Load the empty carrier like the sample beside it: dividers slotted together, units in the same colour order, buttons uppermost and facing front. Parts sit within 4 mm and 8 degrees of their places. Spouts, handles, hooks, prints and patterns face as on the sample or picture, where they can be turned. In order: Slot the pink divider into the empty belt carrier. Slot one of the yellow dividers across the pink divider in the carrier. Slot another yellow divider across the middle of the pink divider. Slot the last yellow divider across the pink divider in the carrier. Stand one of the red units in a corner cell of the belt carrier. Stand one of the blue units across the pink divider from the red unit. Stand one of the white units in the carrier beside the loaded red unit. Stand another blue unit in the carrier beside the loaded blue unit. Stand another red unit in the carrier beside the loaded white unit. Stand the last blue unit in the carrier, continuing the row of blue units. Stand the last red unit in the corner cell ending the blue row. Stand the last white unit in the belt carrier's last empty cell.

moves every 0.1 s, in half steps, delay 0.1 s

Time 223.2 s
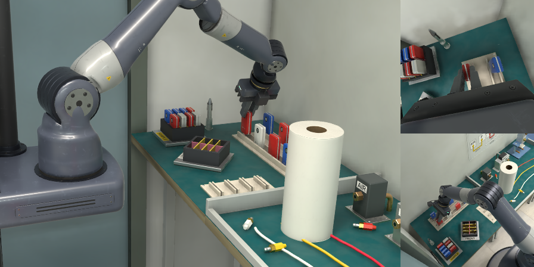C520 R538644704480585550593501536015e489546638

R450468432497528508500
R440480419498540513500
R441492416498546515500
R441498416499548517500
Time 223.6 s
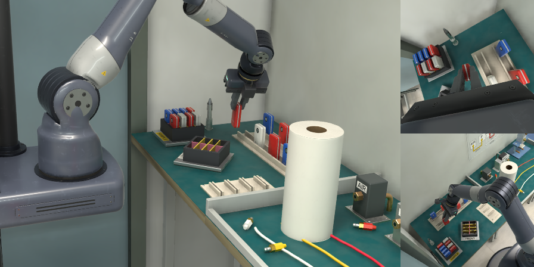C520 R525638688487584553599510508015e477532627

R439498415499548517500
R438498416500544518500
R438498416500542518500
R446498425501530513500
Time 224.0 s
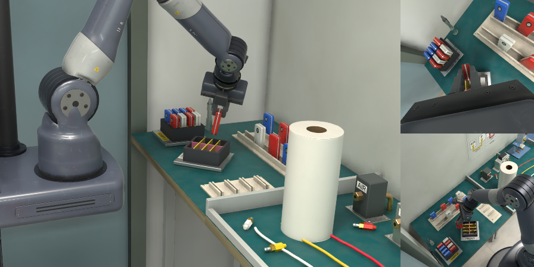C520 R514638672495582557595521478015e466524616

R452498435501518507500
R466500453
R476500470
R489500485
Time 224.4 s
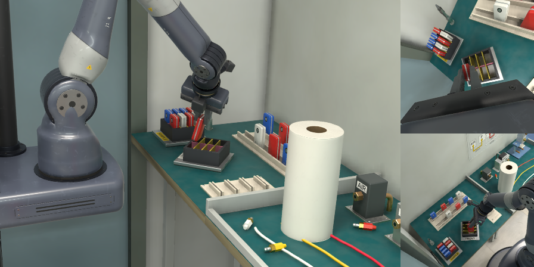C520 R505638660498581558591526467015e460520611

hold
hold
R500498500
R500500500
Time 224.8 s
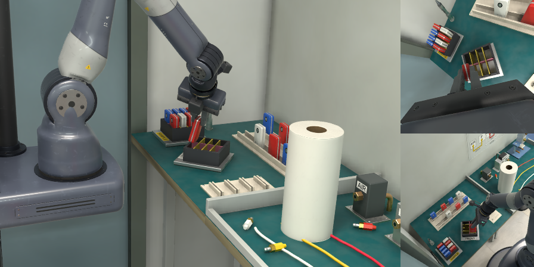C520 R504638659498582558591526467015e459520611

R499508501500502500500
R497518503500502503500
R496516501
R500508500500500500500
